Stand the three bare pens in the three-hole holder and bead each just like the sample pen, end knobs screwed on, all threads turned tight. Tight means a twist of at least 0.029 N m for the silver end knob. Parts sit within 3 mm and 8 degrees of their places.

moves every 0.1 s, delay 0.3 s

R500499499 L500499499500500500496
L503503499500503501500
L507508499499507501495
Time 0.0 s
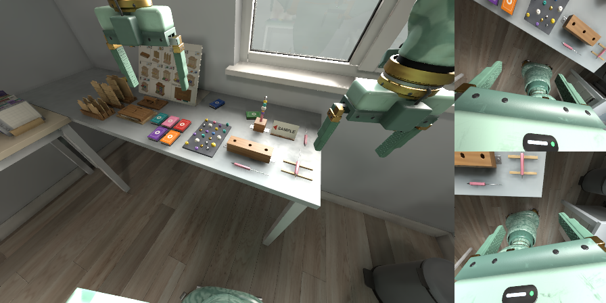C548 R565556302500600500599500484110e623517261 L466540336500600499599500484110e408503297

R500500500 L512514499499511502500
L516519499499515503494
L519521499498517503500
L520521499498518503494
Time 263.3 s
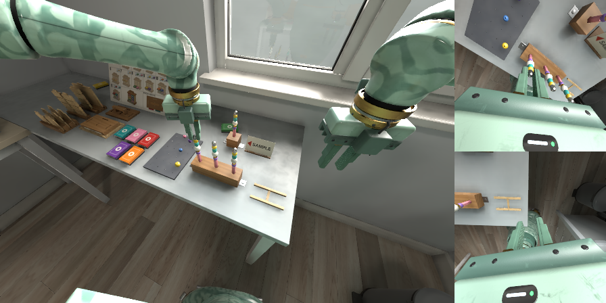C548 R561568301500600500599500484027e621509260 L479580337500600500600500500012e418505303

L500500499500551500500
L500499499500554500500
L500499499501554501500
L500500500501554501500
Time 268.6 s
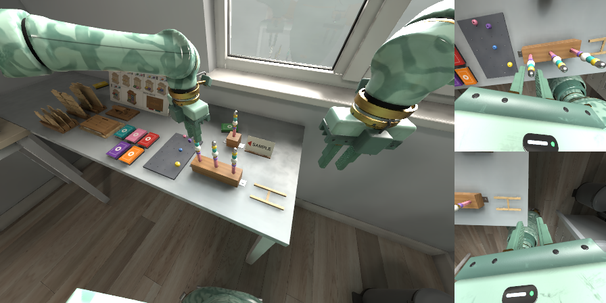C548 R561568301500600500599500484027e621509260 L479580336499600500583501444022e416510304

L500500499500489500500
hold
hold
hold
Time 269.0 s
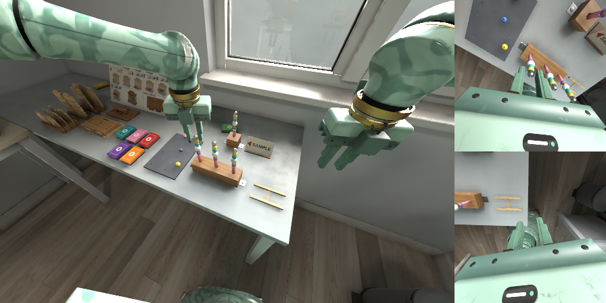C548 R561568301500600500599500484027e621509260 L479581337500600500600500499022e419505303

hold
L500499500500500500485
hold
L500499499
hold
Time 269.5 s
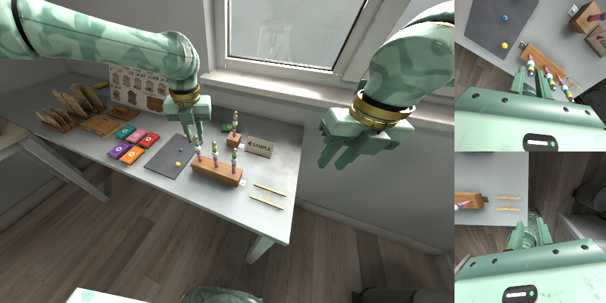C548 R561568301500600500599500484027e621509260 L479581337500600500600500499022e418505303

L500500499500512500500
L500500499500534500496
L500500499500548500500
L500499500500553501500
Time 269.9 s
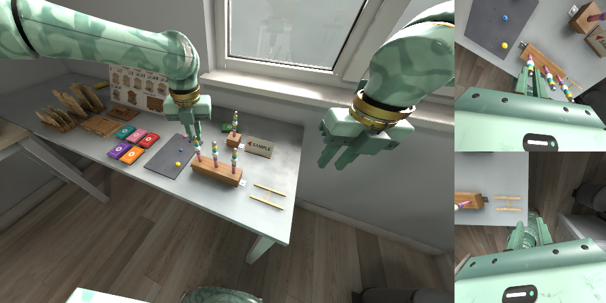C548 R561568301500600500599500484027e621509260 L480581337500600500600500500011e418505303

L500499500500554501500
L500500500500554501500
L500500499501553500500
L500500499501553500500
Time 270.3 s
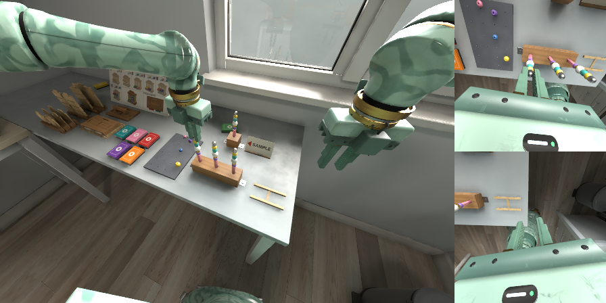C548 R561568301500600500599500484027e621509260 L480581336500600500574500433011e415513305

L499500500500554501500
L499500500500554501500
L500499500501554500500
L500499499501554500500
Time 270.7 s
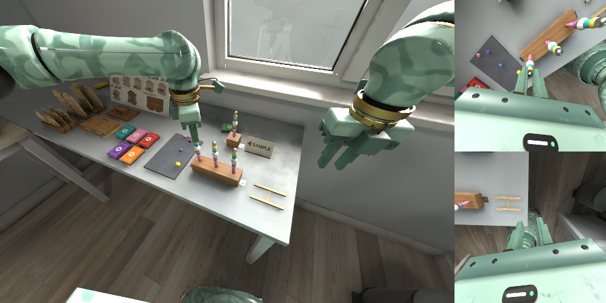C548 R561568301500600500599500484027e621509260 L480581336500600500503500400011e414521307

L500500499500553501500
L500500500500553501500
L500500500500554500500
L500500499501554500500
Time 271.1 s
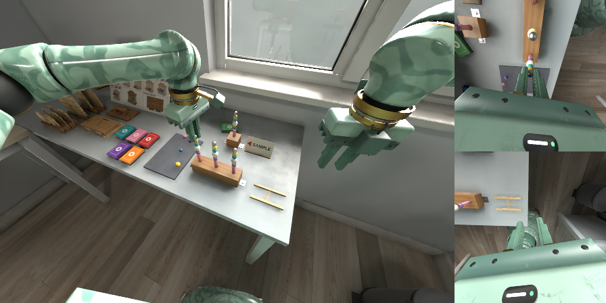C548 R561568301500600500599500484027e621509260 L479581336500600500436500423011e413526308

L500500499501553500500
L500500499500553501500
L500500500500554501500
L500499500501554500500
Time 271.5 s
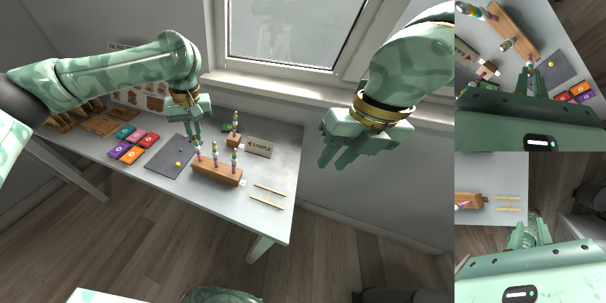C548 R561568301500600500599500484027e621509260 L480581336500600500400500493011e413534309

L499499499501553500500
L499500499500553501500
L500500500500554501500
L500500500500554501500
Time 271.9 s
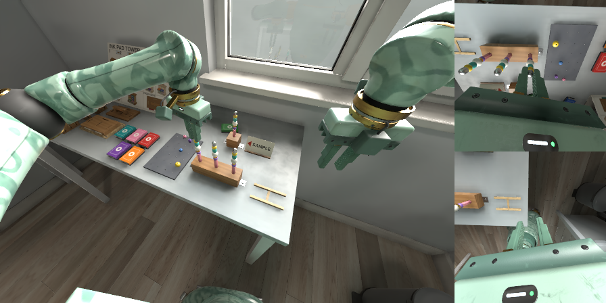C548 R561568301500600500599500484027e621509260 L480581337500600500426500567011e414541309

L500500499500541501511
L500500499500520500500
hold
hold
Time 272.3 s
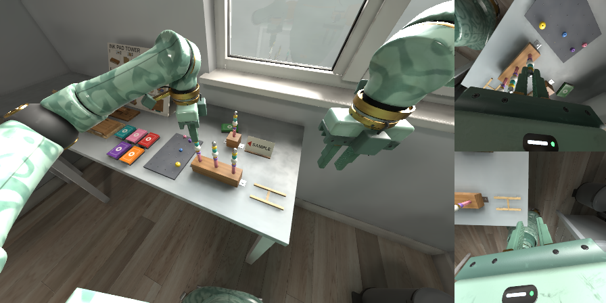C548 R561568301500600500599500484027e621509260 L479581336500600500505500600011e417548309

L500499499500487500500
L500499499500466500500
L500499500500451500500
L500499500500446499500
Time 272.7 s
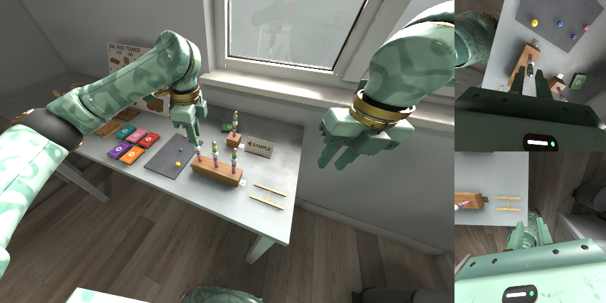C548 R561568301500600500599500484027e621509260 L479581336500600500515500599022e417549309

L500499500500446499500
L500499499500446500500
L499499499500446500500e497486500
L500499499500446499500
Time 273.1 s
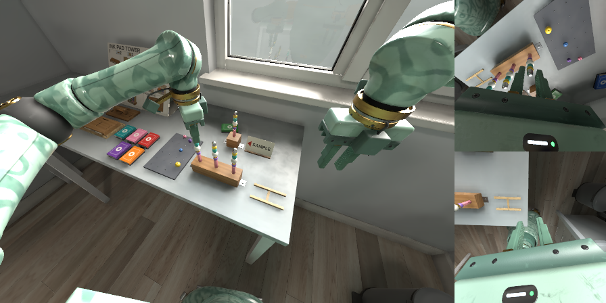C548 R561568301500600500599500484027e621509260 L479581337500600500454500589022e415543309

L500500500500446499500
L500499500500447500500
L500499499500446500500
L500499499500447499500
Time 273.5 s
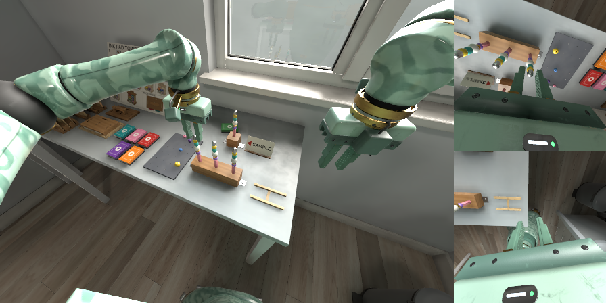C548 R561568301500600500599500484027e621509259 L479580336500600500404500527022e413535309

L500499499500447499500
L500499499500446499500
L500499499500446500500
L500499499499446500500
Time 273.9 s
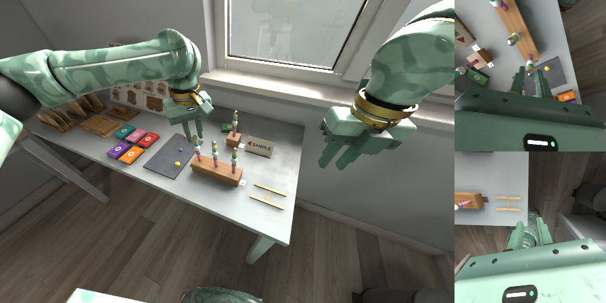C548 R561568301500600500599500484027e621509259 L479580336500600500420500440022e413526308

L500499500499446499500
L500499500500446499500
L500500499500447500500
L500500499500447500500
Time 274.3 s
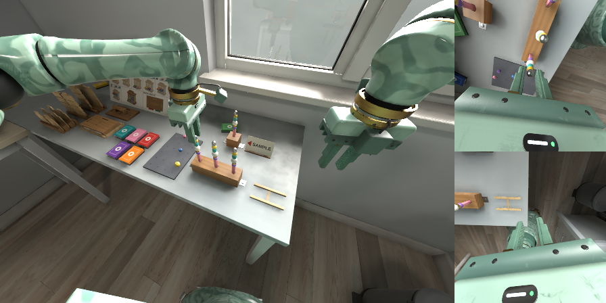C548 R561568301500600500599500484027e621509260 L479580336500600500489500401022e413519307

L500499499500446499500
L500499499500446499500
L500499499500446500500
L500499500500446500500e508479494
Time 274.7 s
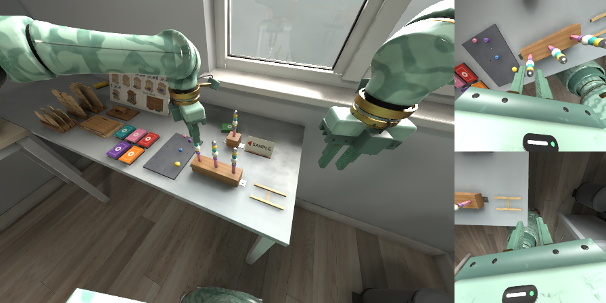C548 R561568301500600500599500484027e621509260 L479580336500600500555500417022e415514306

L500499500500459499500
L500499499500480499500
L500500499
hold
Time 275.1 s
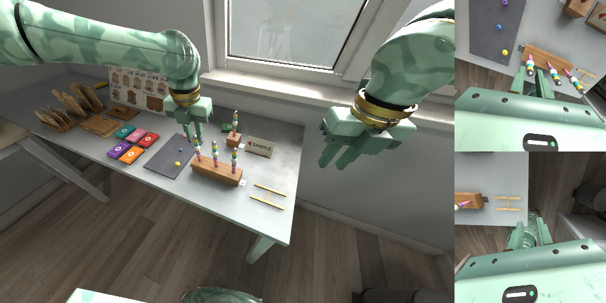C548 R561568301500600500599500484027e621509260 L479580336499600500600501492022e418505303

hold
L499499499500500500485
hold
L499500500
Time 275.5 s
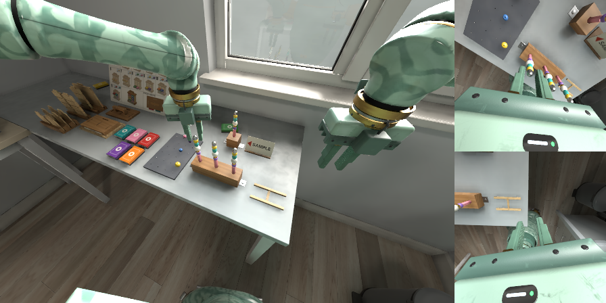C548 R561568301500600500599500484027e621509260 L480581336500600500600500501022e418505303

hold
L500500500500512500500
L500500500500534501500
L500500500500549501500
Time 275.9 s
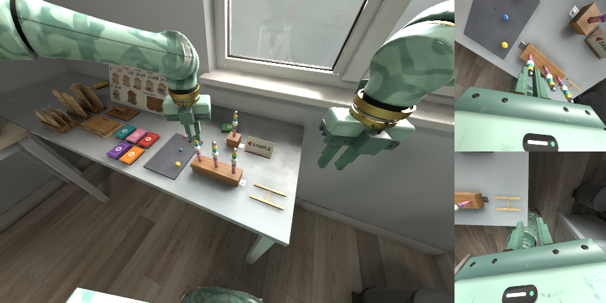C548 R561568301500600500599500484027e621509260 L479581337500600500600500501012e418505303

L500500500500554500500
L500500499501554500500
L500499499501554501500
L500499500500554501500
